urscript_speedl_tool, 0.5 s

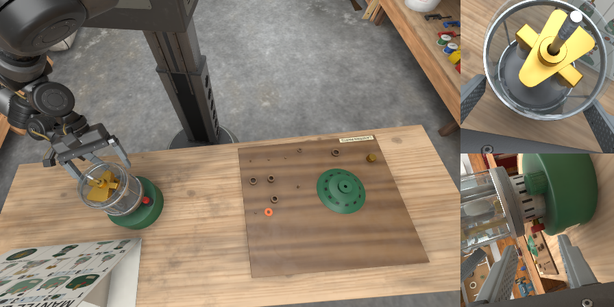R -445 614 281, 81 31 -50, -26 95 17, 46. L -369 530 221, 19 86 -47, -93 0 -38, 110. Base. Camera 735, -6 89 45, 100 6 0

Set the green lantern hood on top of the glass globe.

speedl(in_tool([0.000, 0.000, 0.000, 0.00, 0.00, 0.00]), a=5) # right
rq_move(149) # right
speedl(in_tool([0.112, -0.029, -0.190, 0.01, -0.03, 0.01]), a=5) # left
rq_move(0) # left
set_base([0.000, 0.000, 0.000])
